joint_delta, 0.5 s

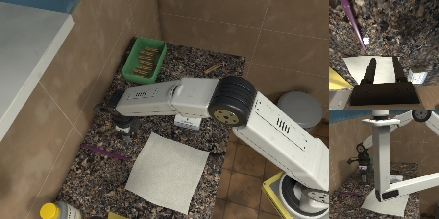R joints -39 46 80 0 54 -6, 533 338 992, 0 0 -100, 71 -71 0, 38. Camera 96 375 1834, 47 -18 -86, -47 -88 -7

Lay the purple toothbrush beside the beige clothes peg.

R434672224501603565500
